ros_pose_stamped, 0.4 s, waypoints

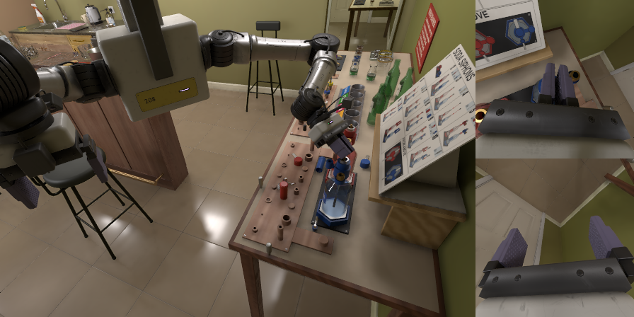R 567 -253 485, 0 0 -100, 0 100 0, 94. L 568 361 276, 85 15 -50, 18 -98 -1, 5. Base. Camera 957 -108 751, -71 27 -65, 43 89 -10
right_pose: {position: {x: 0.5671, y: -0.2533, z: 0.4851}, orientation: {x: 0.000, y: 1.000, z: 0.000, w: 0.000}}
right_gripper: {position: 0.0940}
left_pose: {position: {x: 0.5680, y: 0.3606, z: 0.2764}, orientation: {x: -0.864, y: -0.074, z: -0.495, w: 0.047}}
left_gripper: {position: 0.0054}
base: {forward: 0.0000, left: 0.0000, turn_left: 0.000}

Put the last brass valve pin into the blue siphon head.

left_pose: {position: {x: 0.5681, y: 0.3606, z: 0.2734}, orientation: {x: -0.864, y: -0.074, z: -0.495, w: 0.046}}
left_gripper: {position: 0.0184}
